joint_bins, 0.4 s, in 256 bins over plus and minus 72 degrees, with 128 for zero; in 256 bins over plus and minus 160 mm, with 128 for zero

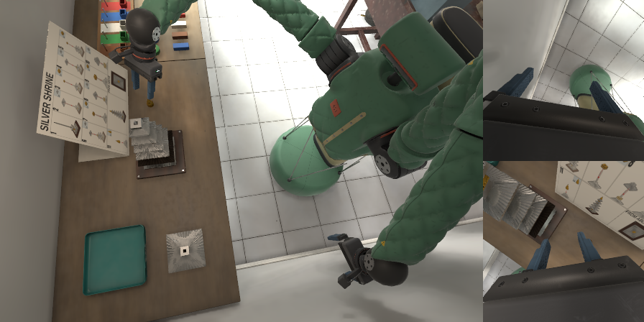R joints 118 53 -103 96 -77 72 10, 859 -302 208, 37 24 -90, 55 -84 0, 54. L joints 167 -11 140 137 26 43 123, 440 455 131, 0 0 -100, 0 -100 0, 110. Torso joints 379. Base. Camera 772 230 880, -19 -25 -95, -92 38 9

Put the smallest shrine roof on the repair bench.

137 123 127 141 98 118 186 124 128 128 128 128 128 128 128 255 128 128 128 128
